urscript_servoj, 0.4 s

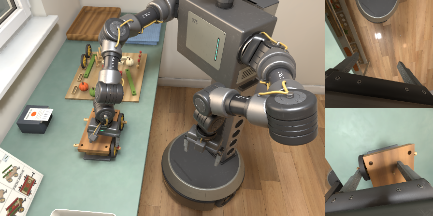R joints 94 -10 -126 60 -63 13 -67, 611 -29 852, 13 -10 -99, 76 -62 16, 100. L joints 115 45 -126 140 -65 -2 -156, 362 297 942, 0 0 -100, -41 91 0, 110. Torso joints 735. Base. Camera 789 675 1761, -39 -58 -72, -83 56 0
servoj([1.6424, -0.1793, -2.2014, 1.0420, -1.0938, 0.2233, -1.1745]) # right
rq_move(24) # right
servoj([2.0071, 0.7824, -2.2023, 2.4514, -1.1350, -0.0386, -2.7313]) # left
rq_move(0) # left
set_torso([0.735])
set_base([0.000, 0.000, 0.0000])

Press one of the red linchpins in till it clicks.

servoj([1.6574, -0.1746, -2.1929, 1.0597, -1.1023, 0.2235, -1.1669]) # right
servoj([2.0086, 0.7825, -2.2017, 2.4471, -1.1352, -0.0337, -2.7349]) # left
set_base([0.000, 0.000, 0.0001])
